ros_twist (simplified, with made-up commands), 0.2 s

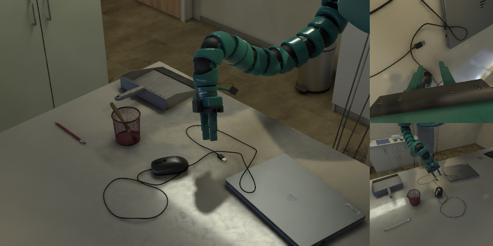R 584 366 89, -7 49 -87, -45 76 46, 38. Camera 612 1839 1136, 3 -83 -56, -100 -2 -1

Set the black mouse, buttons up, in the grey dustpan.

twist: {linear: {x: 0.023, y: 0.013, z: 0.002}, angular: {x: -0.15, y: -0.92, z: 1.00}}
gripper: {position: 0.038}
